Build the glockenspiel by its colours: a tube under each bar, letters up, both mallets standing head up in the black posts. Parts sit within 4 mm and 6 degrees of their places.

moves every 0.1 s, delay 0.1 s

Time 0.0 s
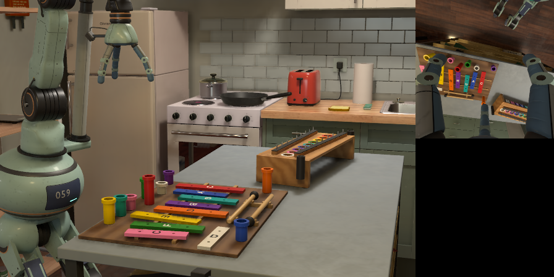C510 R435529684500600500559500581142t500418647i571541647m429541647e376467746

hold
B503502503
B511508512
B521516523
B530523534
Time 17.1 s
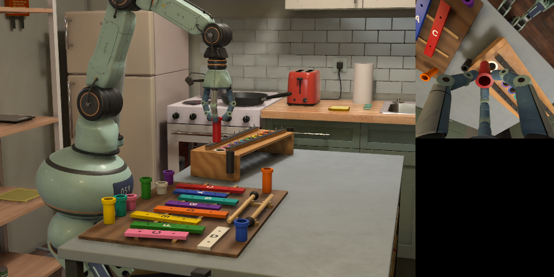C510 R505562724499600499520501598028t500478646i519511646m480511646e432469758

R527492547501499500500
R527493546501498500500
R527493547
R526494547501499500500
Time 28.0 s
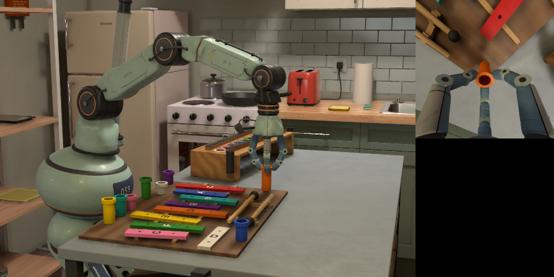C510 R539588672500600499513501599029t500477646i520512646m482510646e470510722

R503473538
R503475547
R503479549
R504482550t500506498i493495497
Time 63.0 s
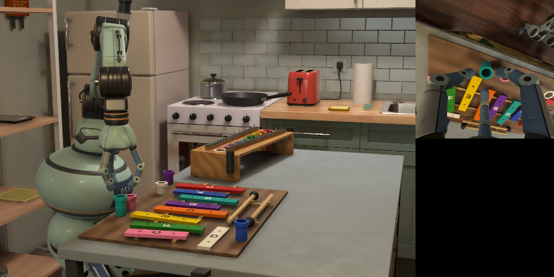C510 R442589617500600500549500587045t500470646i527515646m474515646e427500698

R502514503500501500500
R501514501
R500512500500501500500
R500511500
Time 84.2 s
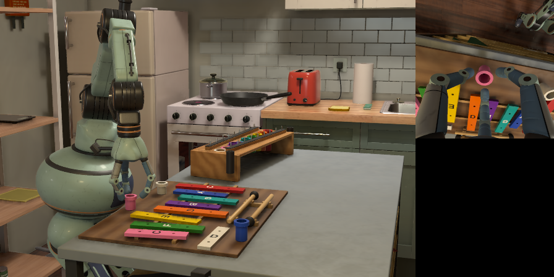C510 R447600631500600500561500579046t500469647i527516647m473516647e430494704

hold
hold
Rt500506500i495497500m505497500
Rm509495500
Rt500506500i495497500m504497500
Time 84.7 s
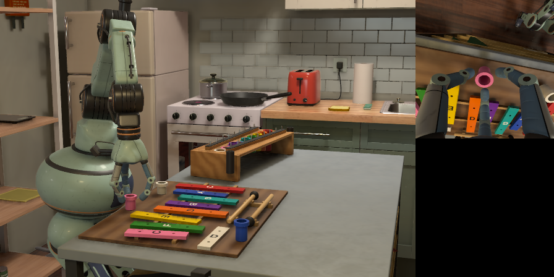C510 R447600631500600500561500580039t500473647i524514647m476514647e430494704

Rt500505500i495497500m505497500
Rt500501500i499499500m501499500
Rt500505498i494497498m506496498
Rt500507497i491495496m510494496
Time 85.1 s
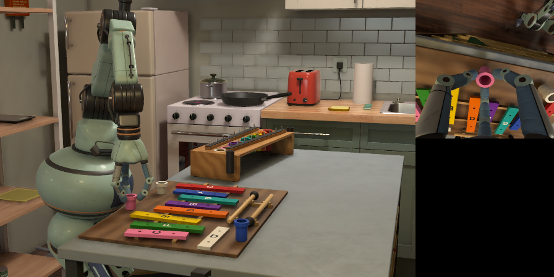C510 R447600631500600500561500580031t500477647i521512647m480511647e430494704

Rt500505498i494497497m507496497
Rt500505498i493496497m507496497
Rt500505498
Ri492496497m507496497
Rt500506498m508496497
hold
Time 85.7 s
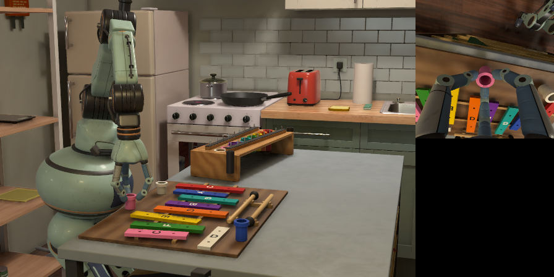C510 R447600631500600500561500580028t500478646i520511646m481511646e430494704

R500499500i492495497
R502490503m509496496
R506482509i491495496
R515479524500499500500
R523481538500498500500
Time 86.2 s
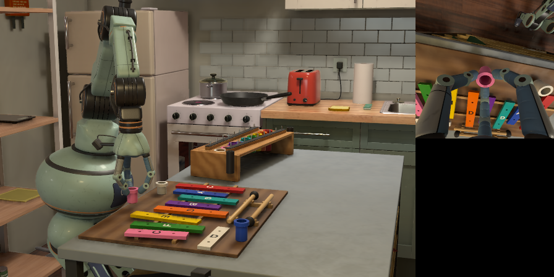C510 R450594636500600500560500580028t500478646i520511646m482511646e431490709

R527483545t500507497i490495496m509495496
R528486546500498500500t500508497i489494495m510494495
R528488546501498500500
R528488545
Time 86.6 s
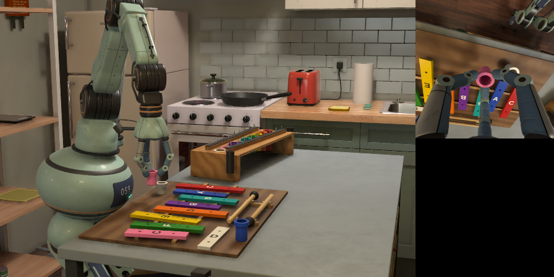C510 R462588656500600499558501581028t500479646i520511646m482510646e434480724

R529488546501499500500
R529489547501498500500
R528490547501498500500
R529490547501498500500
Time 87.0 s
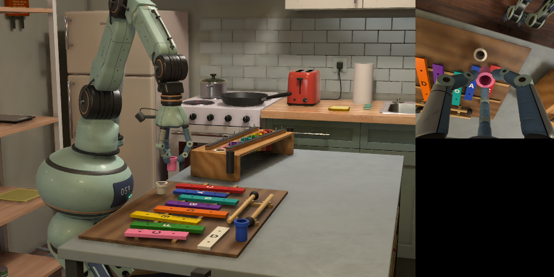C510 R474583676500600500556501583028t500479646i520511646m482510646e435475737

R528491546
R528491546501498499500
R528492546
R529492546501498500500
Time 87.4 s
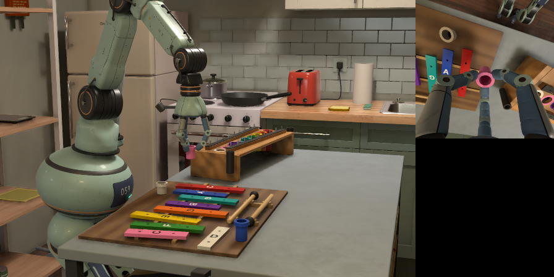C510 R487579696500600500554500584028t500479646i520511646m482510646e434471747

R528493546
R529493547500498499500
R529493548
R529494546501499500500
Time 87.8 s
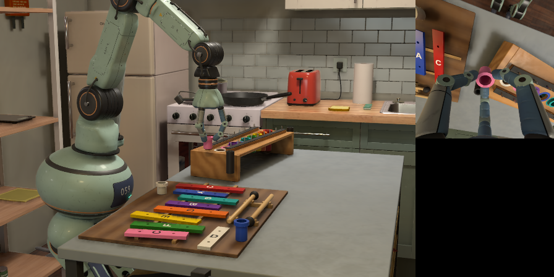C510 R499576716500600499552501585028t500479646i520511646m482510646e435470754

R529495547501498500500
R527498545
R522501536501499499500
R515504524
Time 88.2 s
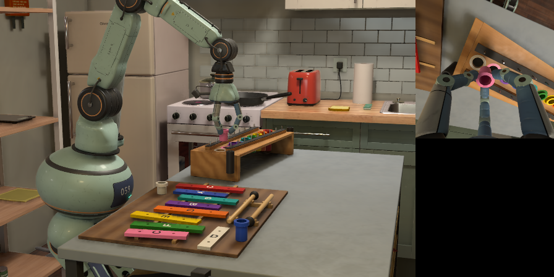C510 R510575734500600499550501586028t500479646i520511646m482510646e438471757

R508503512501499500500
hold
hold
hold
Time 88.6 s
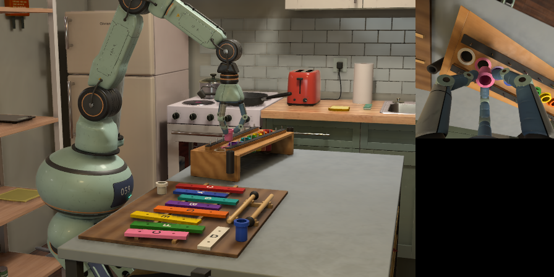C510 R512576737500600500550500587028t500479646i520511646m482510646e440472757

Ri489495495m510496496
hold
hold
R498505497
R497509495
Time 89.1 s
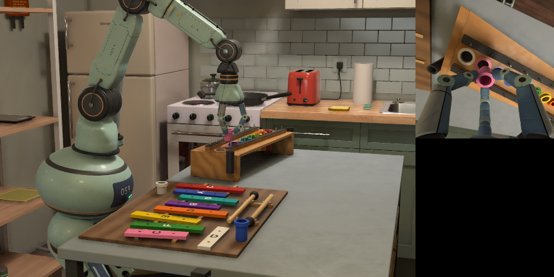C510 R512576737500600500550500587028t500479646i520511646m482511646e440472757

R498511497
R499511499
R499510500
R500510500
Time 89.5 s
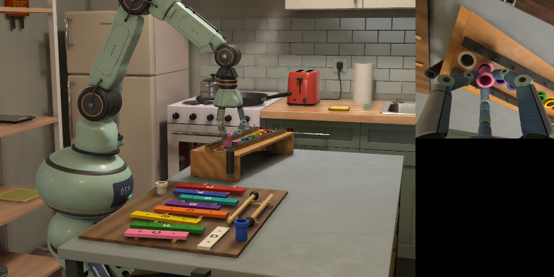C510 R511581736500600500550500587028t500479646i520511646m482511646e442472756

R500512500
R500513500
R500509500
hold
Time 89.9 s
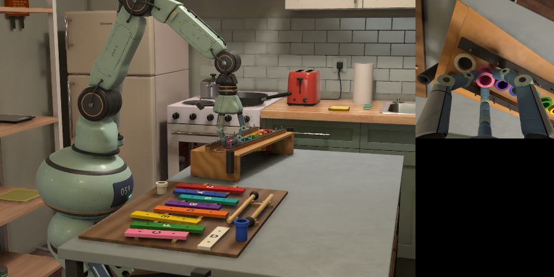C510 R511586736500600500550500587028t500479646i520511646m482511646e444474756

hold
hold
Rt500505498i492496497m507496497
Rt500502499i497498499m503499499
Rt500499500i501501500m499501500
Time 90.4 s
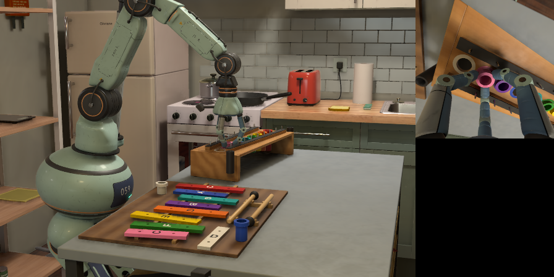C510 R511586736500600500550500587028t500479646i521512646m482511646e444474756

Rt500497500i503502500m497502500
Rt500497500
hold
hold
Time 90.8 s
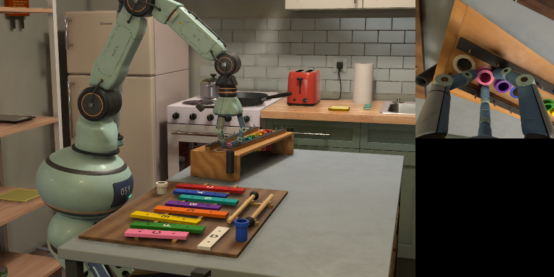C510 R511586736500600500550500587033t500475646i523513646m481512646e444474756

Rm497501501
R500498500t500495500i506503500m492504501
R500489499i507504500m490504501
R498480497t500495500m490504500
R490475485i501501500m495502500
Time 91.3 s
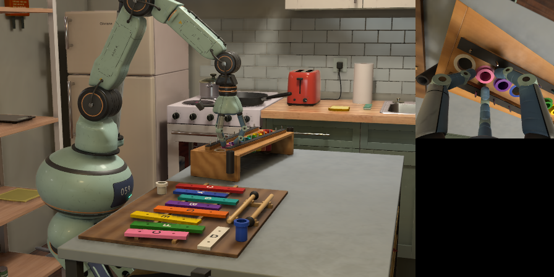C510 R511583736500600500550500587045t500471646i527516646m474515646e442472756

R481476471m500501500
R474487462m502499500
R469497456
R469505455
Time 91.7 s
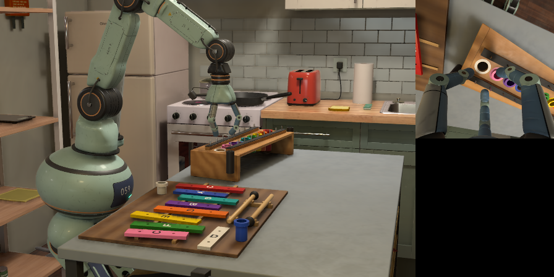C510 R502575723500600501550499587047t500469646i528516646m472516646e434470755

R469508454
R469511455
R470513456
R470515456
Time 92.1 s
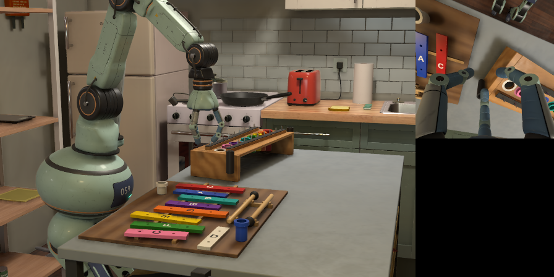C510 R489579704500600501550499587047t500469646i527516646m473516646e433470749

R469516456
R470516456
R471516457
R470517456
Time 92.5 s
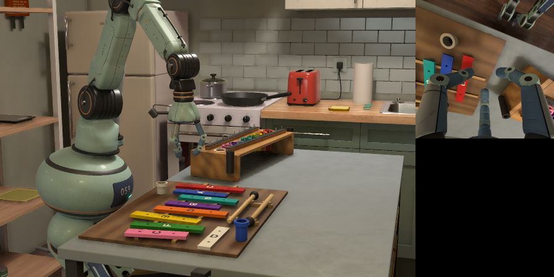C510 R475586685500600501550499587046t500469646i527516646m473516646e434473740

R472517459
R477514467
R483510477
R492505488
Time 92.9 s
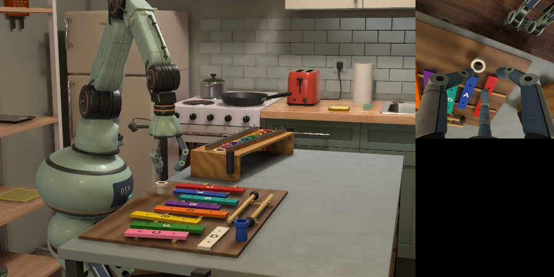C510 R464592669500600501550499587046t500469646i527516646m473516646e434477730

R498502497
hold
R500500500
hold
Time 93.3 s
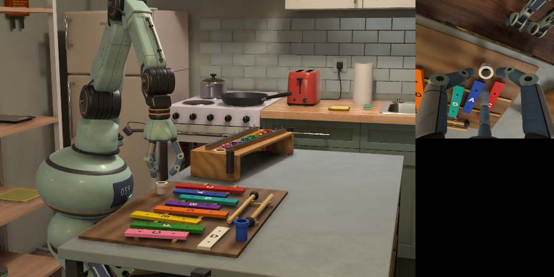C510 R463593667500600500550500587046t500469646i527516646m473516646e434478729

hold
hold
R501506502
R502512503
R502515502
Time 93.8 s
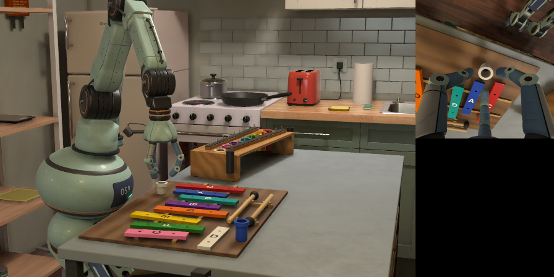C510 R463596668500600500550500587046t500469646i527516646m473516646e435479728

R501514501
R500513501
R500510500
R500506500
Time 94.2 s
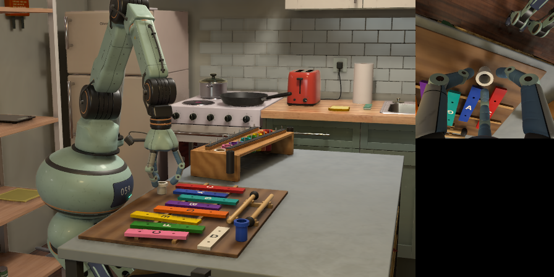C510 R463601668500600500550500587046t500469646i527516646m473516646e437480726

hold
hold
Rt500505500i496497500m505498500
Rt500501500i499499500m501499500
Rt500504499i495497499m506497499
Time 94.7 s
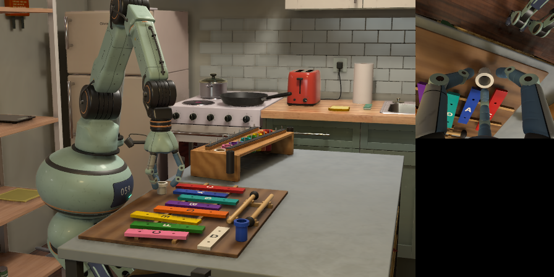C510 R464602668500600500550500587043t500471646i526515646m475515646e437481726

Rt500504500i497498500m504498500
Rt500504501
Rt500503501i498499501m503498501
Rt500504501i497498501m503498501
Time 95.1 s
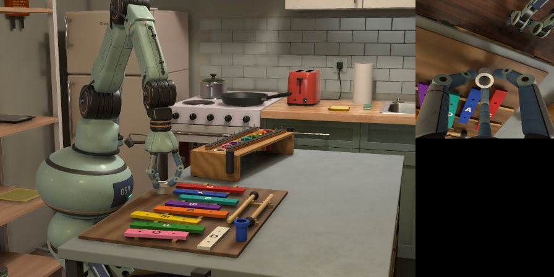C510 R464601668500600500550500587034t500475647i523513646m479513646e437481726

Rt500503500i497498500m503498500
Rt500501500i499500500m501499500
Rt500504498i496498498m505497497
Rt500507496i492495496m509494495
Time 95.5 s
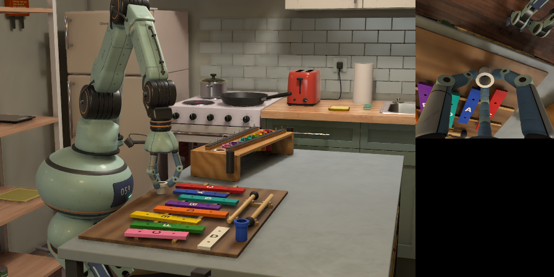C510 R464601668500600500550500587031t500477647i521512647m480512647e437481726

Rt500508496i491495496m510494495
Ri491495496
hold
hold
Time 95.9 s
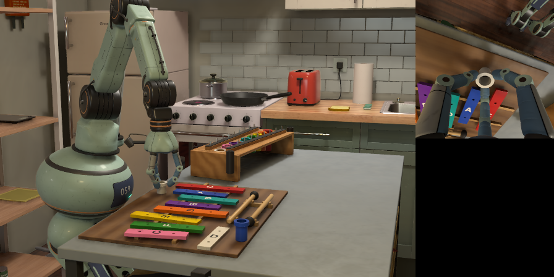C510 R464602668500600500550500587028t500478646i520512646m482511646e437481726

R502490502t500505499i495496498m506496498
R505480507
R514475520
R523476533t500506498
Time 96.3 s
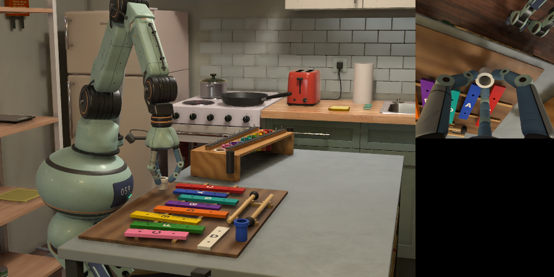C510 R465596670500600500550500587029t500478647i520511646m482511646e436477731

R528478540
R530480541
R530482541t500507497i493496497m507494496
R530484541t500508496i492495496m509493495
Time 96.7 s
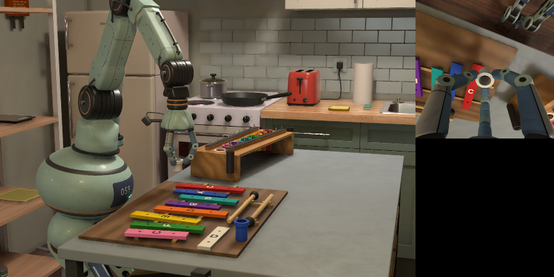C510 R477587687500600499550501587029t500478647i520511646m482511646e435472743

R530485542i491495496
R530486542i491494496
R531487543
R531488543
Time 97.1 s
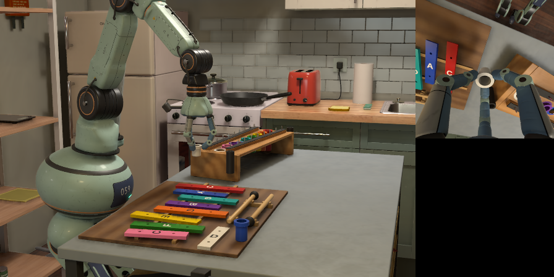C510 R491580706499600499550501587028t500478646i520511646m482511646e434470751

R530490542
R529493542
R523498533
R517503522
